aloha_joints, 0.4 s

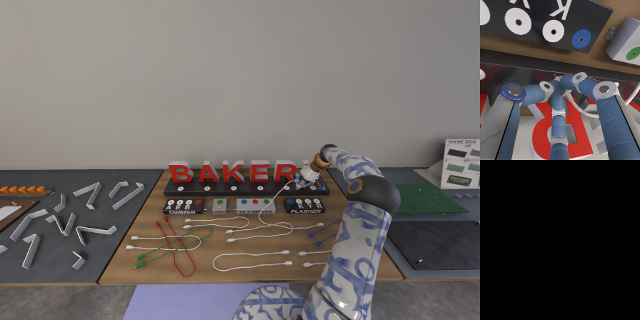R joints 41 49 31 67 -5 63 -95, 636 -174 114, 19 26 -95, 19 94 30, 3, tips 0 -6 142, 12 2 145, -11 4 144. Torso joints 522. Base. Camera 28 149 716, 82 -2 -58, -2 -100 0
[0.712, 0.860, 0.539, 1.164, -0.094, 1.102, -1.666, 0.02, 0.000, -0.006, 0.142, 0.012, 0.002, 0.145, -0.011, 0.004, 0.144, 0.522, 0.000, 0.000, 0.000]

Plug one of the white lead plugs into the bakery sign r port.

[0.825, 0.991, 0.662, 1.188, 0.140, 0.894, -1.648, 0.00, 0.000, 0.001, 0.138, -0.010, -0.003, 0.132, 0.009, -0.003, 0.132, 0.522, 0.000, 0.000, 0.000]
